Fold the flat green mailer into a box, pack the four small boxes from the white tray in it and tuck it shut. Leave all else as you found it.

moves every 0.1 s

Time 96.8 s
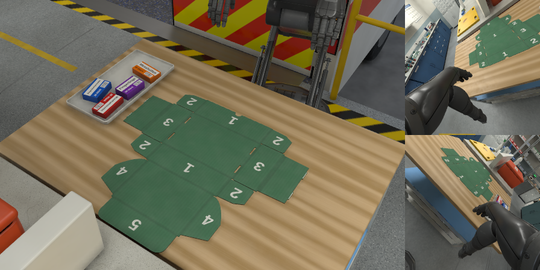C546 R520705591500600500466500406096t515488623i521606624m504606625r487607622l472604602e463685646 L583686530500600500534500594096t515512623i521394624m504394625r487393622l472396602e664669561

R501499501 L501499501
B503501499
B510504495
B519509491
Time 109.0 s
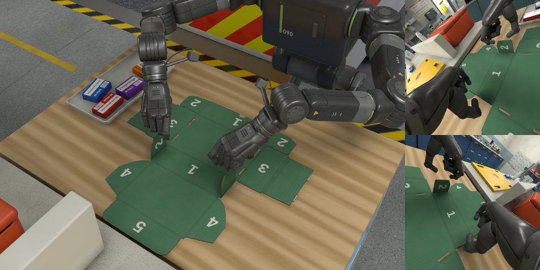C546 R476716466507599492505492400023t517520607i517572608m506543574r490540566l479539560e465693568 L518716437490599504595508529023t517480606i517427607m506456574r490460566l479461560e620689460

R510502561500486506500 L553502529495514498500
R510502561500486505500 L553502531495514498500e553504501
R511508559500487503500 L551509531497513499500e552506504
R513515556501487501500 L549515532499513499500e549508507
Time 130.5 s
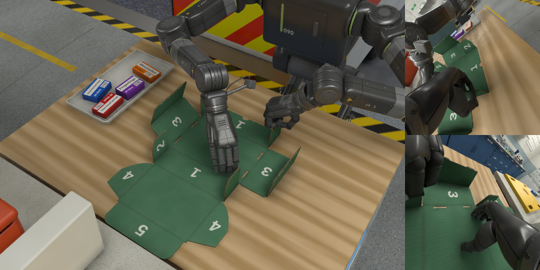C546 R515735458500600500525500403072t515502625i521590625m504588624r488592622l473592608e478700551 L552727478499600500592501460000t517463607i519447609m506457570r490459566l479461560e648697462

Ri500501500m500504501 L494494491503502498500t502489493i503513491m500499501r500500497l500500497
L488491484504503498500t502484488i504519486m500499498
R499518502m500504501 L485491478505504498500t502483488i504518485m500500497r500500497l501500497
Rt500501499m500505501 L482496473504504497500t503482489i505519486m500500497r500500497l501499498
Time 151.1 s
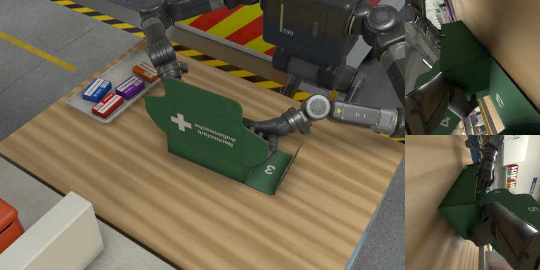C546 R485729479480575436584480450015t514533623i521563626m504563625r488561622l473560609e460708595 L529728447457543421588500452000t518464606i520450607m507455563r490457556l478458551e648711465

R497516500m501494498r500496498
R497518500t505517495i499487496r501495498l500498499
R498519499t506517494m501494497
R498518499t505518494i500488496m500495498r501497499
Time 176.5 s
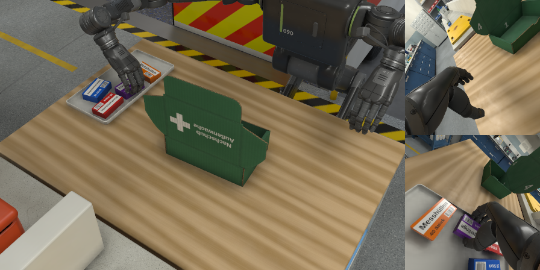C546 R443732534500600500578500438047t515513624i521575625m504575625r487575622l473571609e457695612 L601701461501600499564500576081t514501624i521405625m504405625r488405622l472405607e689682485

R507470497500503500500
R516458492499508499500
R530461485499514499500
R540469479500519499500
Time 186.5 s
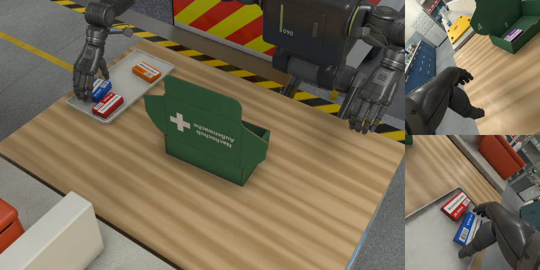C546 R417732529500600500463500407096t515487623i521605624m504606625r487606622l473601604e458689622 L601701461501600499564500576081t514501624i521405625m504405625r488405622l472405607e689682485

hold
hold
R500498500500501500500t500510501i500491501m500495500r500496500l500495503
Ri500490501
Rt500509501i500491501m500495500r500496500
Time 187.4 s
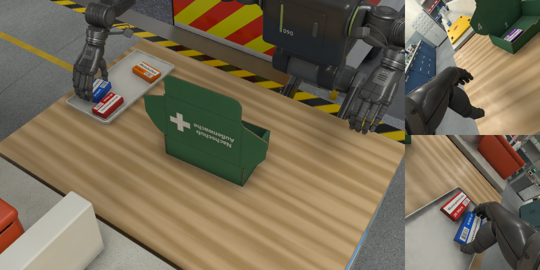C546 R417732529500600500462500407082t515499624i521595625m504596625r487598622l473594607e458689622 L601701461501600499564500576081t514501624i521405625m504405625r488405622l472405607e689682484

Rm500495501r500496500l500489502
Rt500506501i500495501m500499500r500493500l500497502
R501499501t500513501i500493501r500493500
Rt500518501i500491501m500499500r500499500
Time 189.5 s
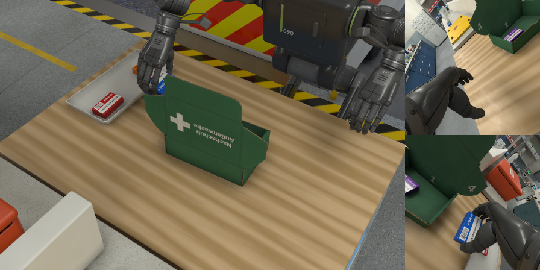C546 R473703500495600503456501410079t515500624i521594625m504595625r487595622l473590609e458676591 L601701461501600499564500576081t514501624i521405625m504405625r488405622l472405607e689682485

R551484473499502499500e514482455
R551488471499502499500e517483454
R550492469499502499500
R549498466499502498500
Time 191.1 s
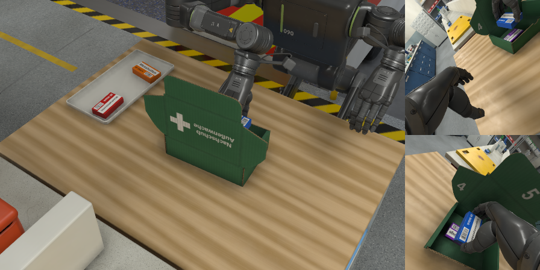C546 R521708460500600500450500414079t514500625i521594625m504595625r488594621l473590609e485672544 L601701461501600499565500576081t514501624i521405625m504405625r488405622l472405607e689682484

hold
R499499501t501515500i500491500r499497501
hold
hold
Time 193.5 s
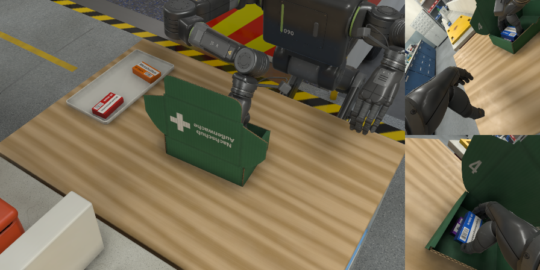C546 R520726460500600500449500414080t515500624i521594625m504595625r487595622l473590609e483681545 L601701461501600500564500576081t514501624i521405625m504405625r488405622l472405607e689682484

Rt500499500i500501500m500501500r500501500l500501500
Rt500499500i500502500m500502500r500502500l500502499
Rt500499500i500502500m500503500r500503500l500503499
R500496502t500498500i500503500m500503500r500503500l500503499
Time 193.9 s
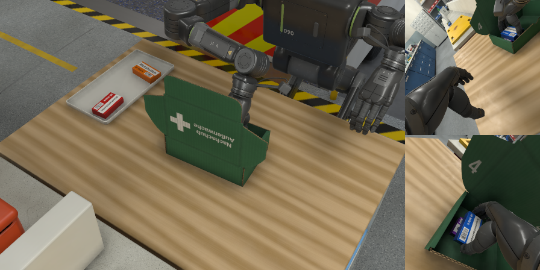C546 R520726460500600500449500414085t515497624i521597625m504597625r487597622l473591608e483681544 L601701461501600499564500576081t514501624i521405625m504405625r488405622l472405607e689682484

R500484502t500493500i500505500m500507500r500507500l499510496
R500469501t500494500m500504500r500505500
R500460501t500497500r500503500l500507497
R500461502e504478500
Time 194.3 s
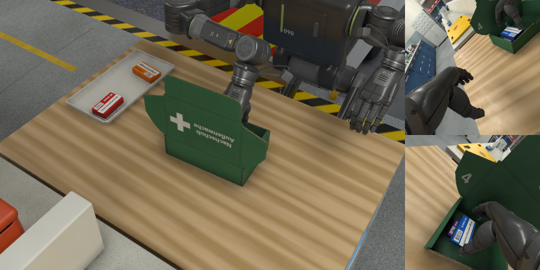C546 R520715460500600500449500414095t515492624i521602625m504602625r487603622l472601604e484677544 L601701461501600499564500576081t514501624i521405625m504405625r488405622l472405607e689682484

R500474502
hold
R500498501
hold
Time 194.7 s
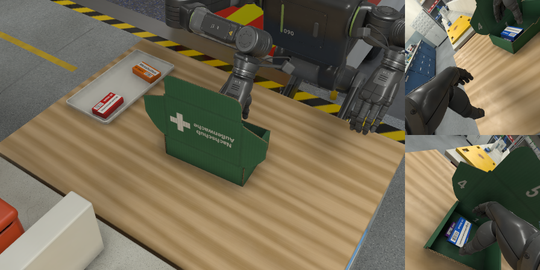C546 R520710460500600500449500414095t515492624i521602625m504602625r487603622l472602604e484673545 L601701461501600500564500576081t514501624i521405625m504405625r488405622l472405607e689682484

hold
R491483515500507499500t500506501i500493501m500495500r500496500l500498501
R482468529501515499500l500495503
R473460538501521498500t500505500m500495500r500496500
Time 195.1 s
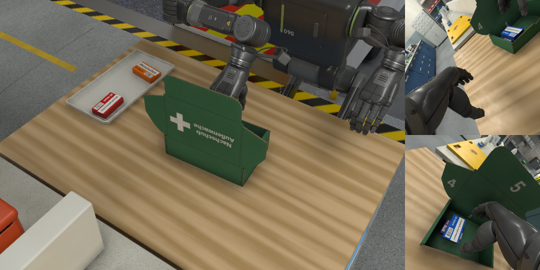C546 R516703467501600501439501421085t515497625i521596626m504598625r487599622l472599605e482670547 L601701461501600500564500576081t514501624i521405625m504405625r488405622l472405607e689682484

R470467539502521498500t500503500i500499500m500499500r500496500l500498501
R465475536501522498500t500516501i500493501m500496500l500499501e485485522
R462482534501522499500t500503500i500499500m500499500e485483525
R459490532501522499500t500513501i500494501m500495500e486475530 Le500501500
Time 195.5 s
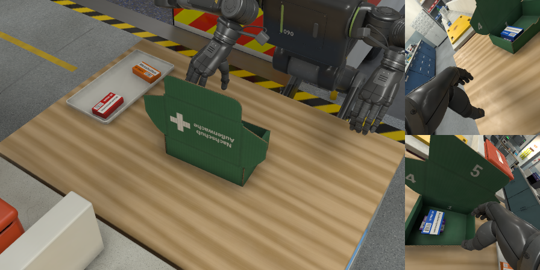C546 R503695480504600501419503441073t515506625i521592626m504595625r487596622l473596606e476664556 L601701461501600500564500576081t514501624i521405625m504405625r488405622l472405607e689683484

R456494531501522499500t500492499i500504499m500501500e487476532
R454500529501521498500i500503499m500501500e488482530
R452505528501521499500m500502500e488489528
R450509525501521499500e487499525
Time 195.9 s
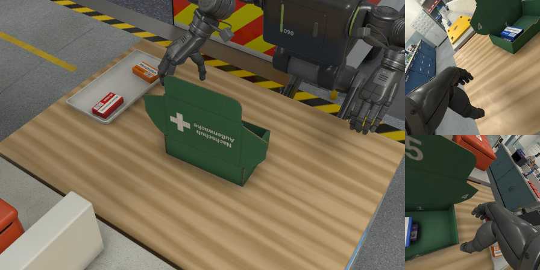C546 R485695491506600501406505467080t515500625i521595625m504595625r487596622l473596606e471657568 L601701461501600500564500576081t514501624i521405625m504405625r488405622l472405607e689683484

R449512524500521500500e487505522
R448516523500522500500e487510520
R448516522500522501500
R447517521501522501500
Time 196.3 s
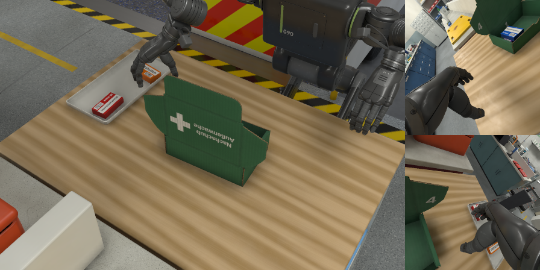C546 R466701499506600499400505495081t515499625i521595625m504595625r487596622l473596606e466659576 L601701461501600499564500576081t514501624i521405625m504405625r488405622l472405607e689683484

R446517520501521501500
R447516518500521502500
R448515517500521502500e496508504
R449513516501521503500
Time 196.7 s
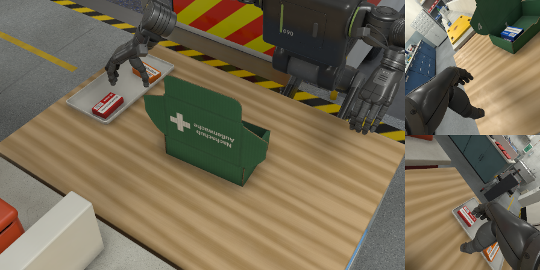C546 R445708505504600499403504523081t515499625i521595625m504595625r487596622l473596606e464664579 L601701461501600499564500576081t514501624i521405625m504405625r488405622l472405607e689683484

R450510516501521502500
R452507515501522503500
R456502514501520502500
R472499509501513502500
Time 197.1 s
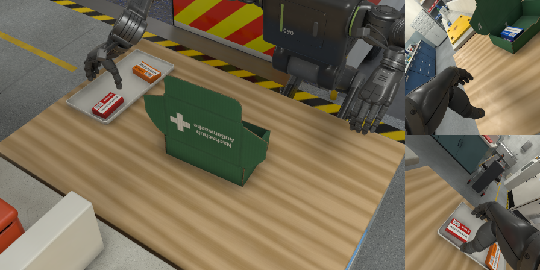C546 R427710511501600500413501549081t515499625i521595625m504595625r487596622l473596606e464667577 L601701461501600500564500576081t514501624i521405625m504405625r488405622l472405607e690682485

hold
hold
hold
hold
hold
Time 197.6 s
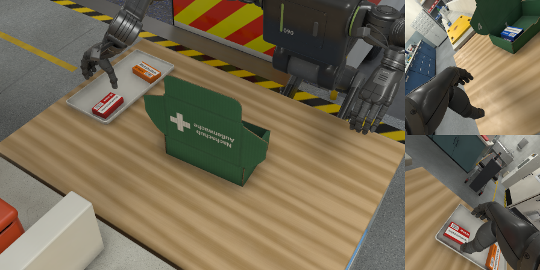C546 R426710511500600500414500551081t515499625i521595625m504595625r487596622l473596606e464667576 L601701461501600499564500576081t514501624i521405625m504405625r488405622l472405607e690682485

hold
R500500500
hold
hold
hold
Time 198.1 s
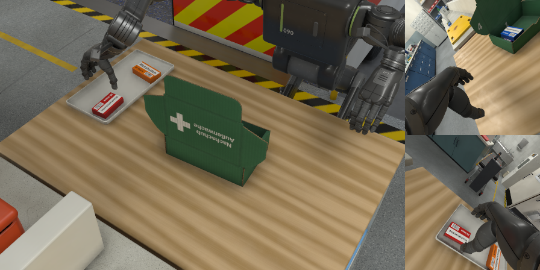C546 R426710511500600500414500551081t515499625i521595625m504595625r487596622l473596606e464667576 L601701461501600499564500576081t514501624i521405625m504405625r488405622l472405607e690682485

R500521501500501500500t500502500i500497500m500497500r500498500l500501500
R499542502500502500500t500504500i500495500m500495500r500495500l500499501e496518501
R498555502i500495500l500498501e496521500
R498546502t500504500i500495500m500495500r500495500l500496502
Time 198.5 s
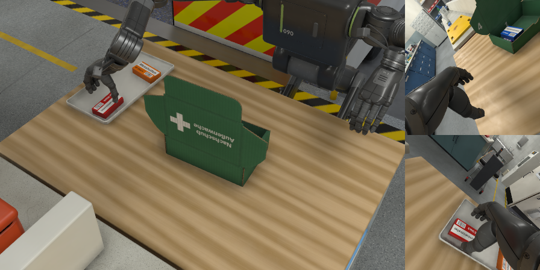C546 R425726511500600500415500552073t515503625i521590625m504591625r487591622l473595607e463672576 L601701461501600500564500576081t514501624i521405625m504405625r488405622l472405607e689683484

R500532501t500504500i500495500m500495500r500495500
R501519501i500495500m500495500r500495500l500496501
R501507501t500504500i500495500m500495500r500495500l500496501
Rt500504500i500495500m500495500r500495500l500495501
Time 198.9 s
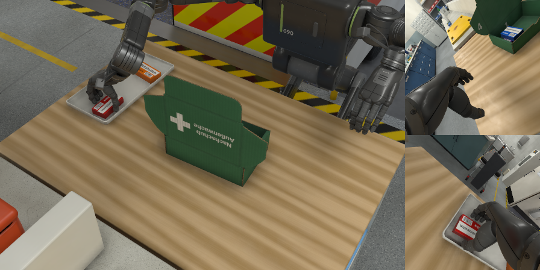C546 R425733511500600500415500552062t515507625i521584625m504585625r487585622l473590609e462676575 L601701461501600499564500576081t514501624i521405625m504405625r488405622l472405607e689682485

R500499501i500495500m500495500r500495500l500493501
Rt500504500i500495500m500495500r500495500l500493501
Ri500495500m500495500r500495500l500495500
Rt500504500i500495500m500495500r500495500l500496500
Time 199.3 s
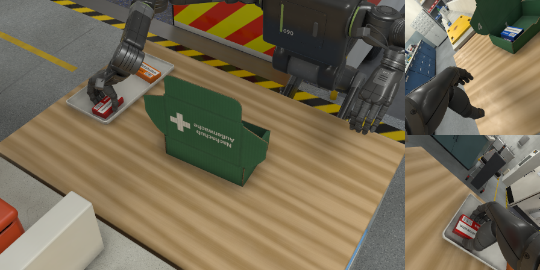C546 R425733511500600500415500552052t515511625i521578625m504578625r487579622l473582609e462676575 L601701461501600499564500576081t514501624i521405625m504405625r488405622l472405607e689682485

Rt500504500i500495500m500495500r500495500l500496500
Rt500504500i500495500m500495500r500495500l500496500
Rt500499500i499500500m500495500r500495500l500496500
Rt500503500i500499500m500499500r500494500l500494500
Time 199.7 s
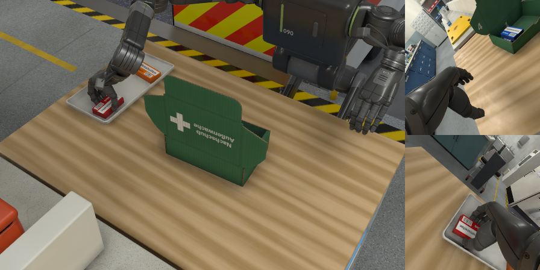C546 R425733511500600500415500552048t515511625i521575625m504574626r487573622l473577609e462676575 L601701461501600499564500576081t514501624i521405625m504405625r488405622l472405607e689682485

Rt500509499i500497499m500500499r500496500l499494500
Rt500515498i500494499m500499499r500499500
Rt500515498i500494499m500498499r501498499l500498500
Rt500515498i500492499m500496499l500498500
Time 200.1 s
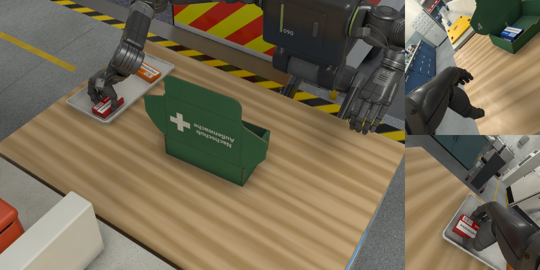C546 R425733511500600500415500552045t516514624i521574625m504574625r487573622l472572609e462676575 L601701461501600499564500576081t514501624i521405625m504405625r488405622l472405607e689682485

Rm500495499
R501488502500499500500r500498499
R503467503500498500500t499514498
R509453506499493500500
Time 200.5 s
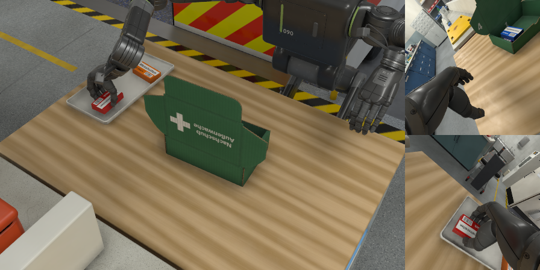C546 R426726511500600500414500550045t516514624i521574625m504574625r487573621l472571609e462675576 L601701461501600500564500576081t514501624i521405625m504405625r488405622l472405607e689683485

R519452511499486500500
R527460514500481500500e495478532
R531464512500479500500
R535467508500479500500
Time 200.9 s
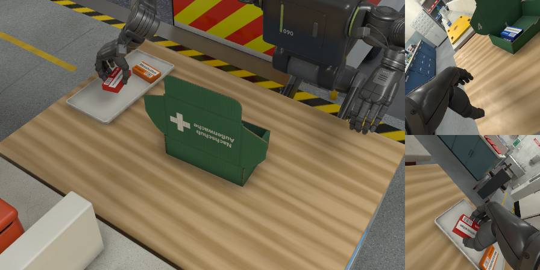C546 R436711516500600499404500528045t515514624i521574625m504574625r487573621l472571609e461666587 L601701461501600499564500576081t514501624i521405625m504405625r488405622l472405607e689683485

R537469504500479500500
R540472501500479500500
R541474498500479500500
R542477495500479499500
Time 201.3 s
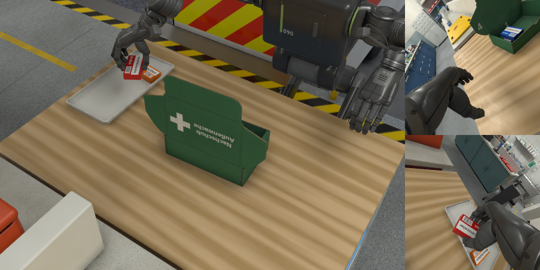C546 R451700515499600499400499500045t515514624i521574625m504574625r487573621l472571609e461662593 L601701461501600499564500576081t514501624i521405625m504405625r488405622l472405607e689683484

R543480491501479499500e504488499
R543483488500479500500e505488494
R543487484500479500500e506488490
R542490482500479500500
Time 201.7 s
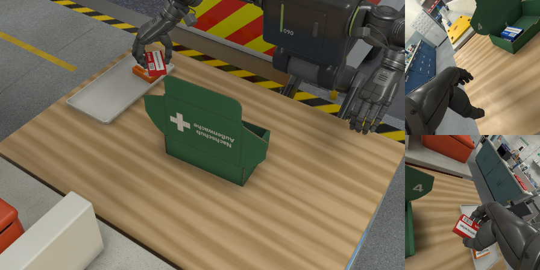C546 R468694510500600499404499472045t515514624i521574625m504574625r487573621l472571609e463658591 L601701461501600499564500576081t514501624i521405625m504405625r488405622l472405607e689682484

R541494478500478499500
R540497475500478499500
R538502472500479499500
R536506469500479500500
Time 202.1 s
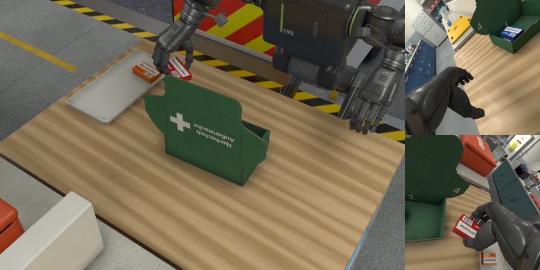C546 R483694500500600500416500446045t515514624i521574625m504574625r487573621l472571609e465657583 L601701461501600499564500576081t514501624i521405625m504405625r488405622l472405607e689683484

R532510467499479500500e508503474
R530514463499479500500e508506473
R527518461500479500500e509508472 Le501499500
R524523458500479500500e508513470
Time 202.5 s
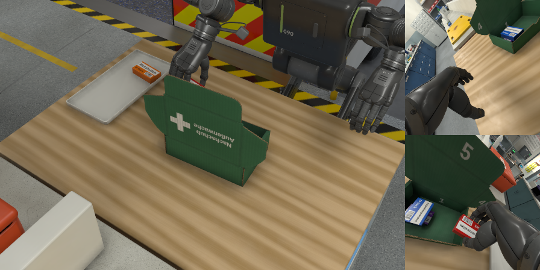C546 R494700485500600501434500425045t515514624i521574625m504574625r487573621l472571609e468659573 L601701461501600499564500576081t514501624i521405625m504405625r488405622l472405607e689683484

R520528455499479500500e510517469
R513525463499484500500
R506513480499491500500
hold
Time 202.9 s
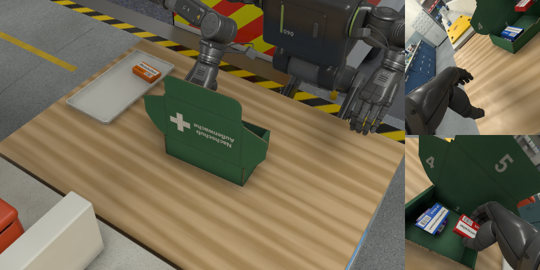C546 R499708472500600500449500414045t515514624i521574625m504574625r487573621l472571609e471664563 L601701460501600500564500576081t514501624i521405625m504405625r488405622l472405607e689683484

hold
hold
hold
hold
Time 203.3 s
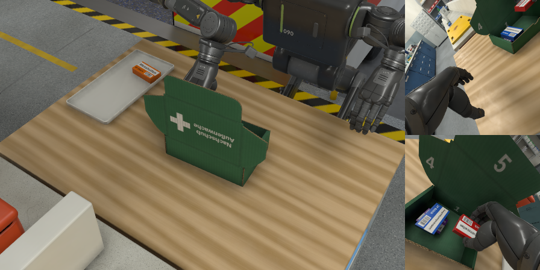C546 R499708473500600500449500414045t515514624i521574625m504574625r487573621l472571609e471664563 L601701461501600499564500576081t514501624i521405625m504405625r488405622l472405607e689683484

R498519500
R498539500
R498554501
R499551501e497524496
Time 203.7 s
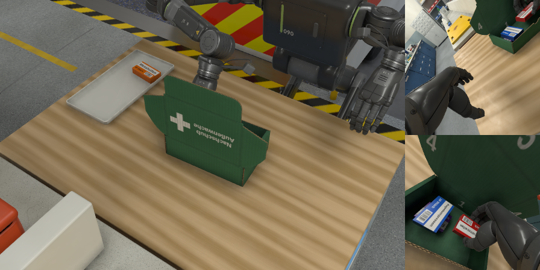C546 R499723472500600500449500414045t515514624i521574625m504574625r487573621l472571609e470670562 L601701461501600500564500576081t514501624i521405625m504405625r488405622l472405607e689683484

R500541501e499518496
R501528501e500512497
R501514501
hold
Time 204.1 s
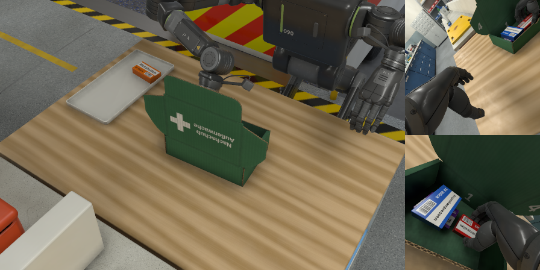C546 R499733472500600500449500414045t515514624i521574625m504574625r487573621l472571609e469676561 L601701461501600499564500576081t514501624i521405625m504405625r488405622l472405607e689682485

hold
hold
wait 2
R499498502
Rt498514498m501496499r500499500
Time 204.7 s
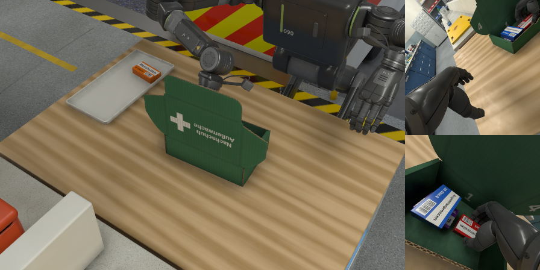C546 R498733472500600500449500414045t515514624i521574625m504574625r487573621l472571609e469676562 L601701461501600500564500576081t514501624i521405625m504405625r488405622l472405607e689682485

hold
hold
Rt500510499i500494499m500497500
R500499501500501500500t500503500i500498500m500499500r500499500
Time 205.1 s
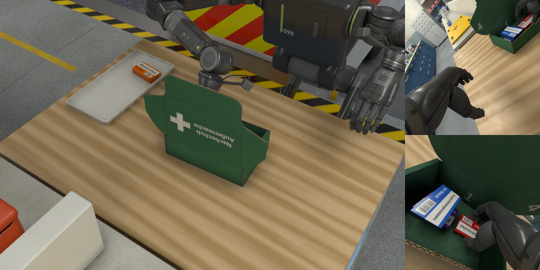C546 R498733472500600500449500414045t514514624i521574625m505574625r487574622l472571609e469676562 L601701461501600500564500576081t514501624i521405625m504405625r488405622l472405607e689682485

Rt501500500i500501500m499500500r500501500l500501500
R500499502500500500500t500499500i500502500m500501500l500502500
Rt500499500i500502500m500502500r500502500l500503500
R500495502t500498500i500502500m500503500r500503500l500503500
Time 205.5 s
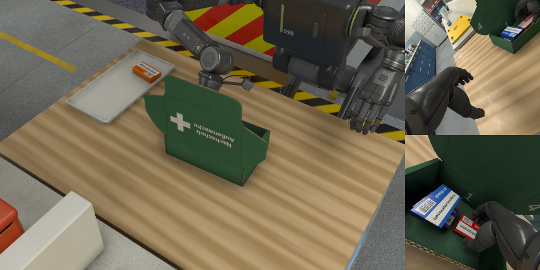C546 R498733473500600500449500414049t514512624i521576625m504576626r487576622l472573609e469676562 L601701461501600500564500576081t514501624i521405625m504405625r488405622l472405607e689682485

R500477501t500495500i500507500m500507500r500507500l500507500
R500457501t500491500i500512500m500512500r500513500l500517500
R500443501t500488500i500515500m500515500r500516500l500518498e504472503
R499443504t501492500i500511500e504473504
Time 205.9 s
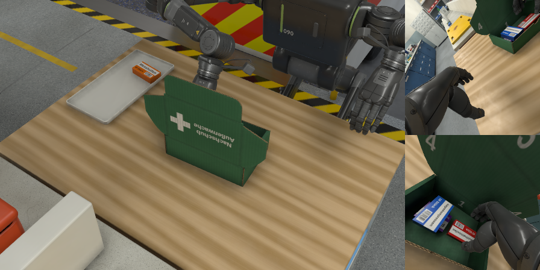C546 R499717473500600500449500414073t514502625i521590626m504590626r487591622l472590609e470670563 L601701461501600500564500576081t514501624i521405625m504405625r488405622l472405607e689682485

R491452517l500506498e496476518
R482463532499501500500
R475471543499502500500
R473474546499502500500t500501500
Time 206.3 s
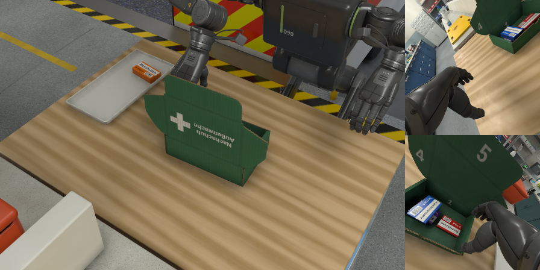C546 R492704484500600499448499415079t515499624i521593626m504593626r487594622l472594607e466663573 L601701461501600500565500576081t514501624i521405625m504405625r488405622l472405607e689683484

R473477547499502501500
R473480547499502501500
R473484548e489501550
R472489548500502500500e491504552
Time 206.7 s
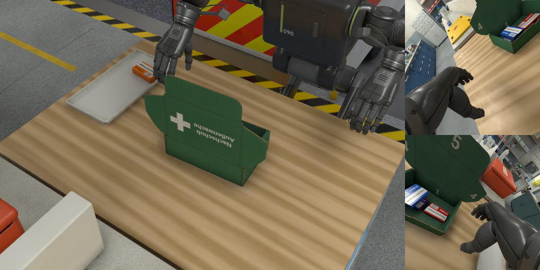C546 R481696502499600497446497416078t515500624i521593626m504593626r487594622l472594607e461663592 L601701461501600500564500576081t514501624i521405625m504405625r488405622l472405607e689683485

R471494549500503500500e493508554
R471501549499504500500
R471506549500504500500
R472513548500504501500
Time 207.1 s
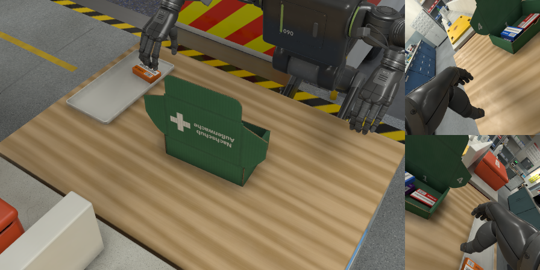C546 R470697521498600496442496419078t515500624i521593626m504593626r487594622l472594607e459668613 L601701461501600500564500576081t514501624i521405625m504405625r488405622l472405607e689683484

R473519546501504500500
R474523545501504500500
R474524544501504499500
R475523545502505499500
